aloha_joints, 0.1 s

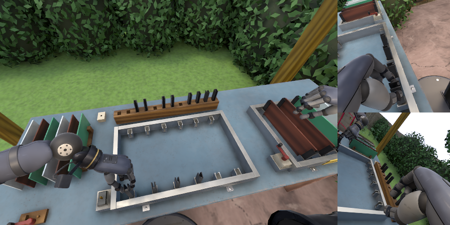R joints -3 62 33 76 124 -104 -76, 386 -501 274, 18 47 -87, 32 80 50, 10, tips 15 29 125, 15 64 126, 6 44 74, -10 40 66, -21 39 60. L joints 59 62 -87 128 103 -50 -24, 268 109 137, -41 -10 -90, -13 99 -5, 3, tips 15 -35 124, 16 -60 125, 6 -45 62, -10 -43 56, -22 -42 51. Torso joints 752. Base. Camera 127 -10 659, 64 -9 -76, -13 -99 0
[1.030, 1.089, -1.519, 2.238, 1.795, -0.870, -0.428, 0.03, 0.015, -0.035, 0.124, 0.016, -0.060, 0.125, 0.006, -0.045, 0.062, -0.010, -0.043, 0.056, -0.022, -0.042, 0.051, -0.055, 1.078, 0.585, 1.329, 2.157, -1.813, -1.322, 0.10, 0.015, 0.029, 0.125, 0.015, 0.064, 0.126, 0.006, 0.044, 0.074, -0.010, 0.040, 0.066, -0.021, 0.039, 0.060, 0.752, 0.000, 0.000, 0.000]

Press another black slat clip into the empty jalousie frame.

[1.017, 1.085, -1.525, 2.228, 1.787, -0.863, -0.439, 0.00, 0.017, -0.045, 0.121, 0.017, -0.050, 0.122, 0.006, -0.045, 0.062, -0.010, -0.044, 0.056, -0.021, -0.042, 0.051, -0.055, 1.078, 0.585, 1.329, 2.157, -1.813, -1.322, 0.10, 0.015, 0.029, 0.125, 0.015, 0.065, 0.126, 0.006, 0.044, 0.074, -0.010, 0.040, 0.066, -0.021, 0.039, 0.059, 0.752, 0.000, 0.000, 0.000]
